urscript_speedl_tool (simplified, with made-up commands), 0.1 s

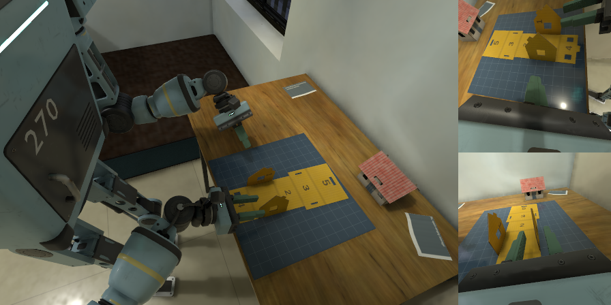R 77 590 270, 93 27 23, 27 -12 -95, 37. L 59 573 474, 46 70 -55, -89 34 -32, 0. Base. Camera 1416, 0 79 61, 100 -1 0

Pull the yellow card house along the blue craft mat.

right: speedl(in_tool([0.013, -0.001, 0.063, 0.00, 0.00, 0.00]), a=5)
right: rq_move(180)
left: speedl(in_tool([0.000, 0.000, 0.000, 0.00, 0.00, 0.00]), a=5)
left: rq_move(255)
set_base([0.000, 0.000, 0.00])
